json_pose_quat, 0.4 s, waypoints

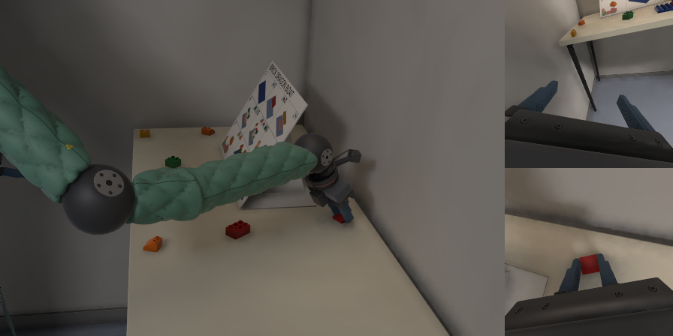R 960 -426 796, 52 9 -85, 16 -99 0, 31. L 328 241 771, 93 0 -37, -17 -88 -44, 110. Base. Camera 189 -1499 1471, 41 82 -40, 90 -43 3
{"right": {"position": [0.960, -0.426, 0.796], "rotation": [0.024, -0.959, -0.077, -0.271], "gripper": 0.031}, "left": {"position": [0.328, 0.241, 0.771], "rotation": [0.135, -0.803, 0.200, -0.545], "gripper": 0.110}, "base": [0.000, 0.000, 0.000]}

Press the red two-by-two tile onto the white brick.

{"right": {"position": [0.942, -0.424, 0.863], "rotation": [0.036, -0.953, -0.134, -0.268], "gripper": 0.021}}
